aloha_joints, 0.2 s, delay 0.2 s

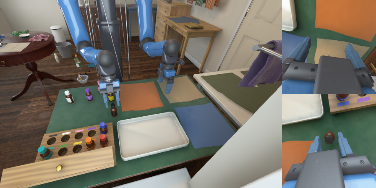R joints -22 12 96 -8 -90 22, 550 -55 87, 34 0 -94, -1 -100 0, 46. L joints 4 13 102 0 -115 -94, 498 244 112, 0 0 -100, -100 0 0, 94. Torso joints 675. Base. Camera 1023 -44 569, -71 21 -67, 25 97 3
[0.069, 0.222, 1.788, 0.002, -2.011, -1.640, 1.00, -0.390, 0.211, 1.679, -0.135, -1.564, 0.376, 0.49, 0.675, 0.000, 0.000, 0.000]

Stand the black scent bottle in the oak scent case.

[0.069, 0.223, 1.788, 0.002, -2.011, -1.640, 1.00, -0.390, 0.204, 1.649, -0.134, -1.526, 0.381, 0.49, 0.675, 0.000, 0.000, 0.000]
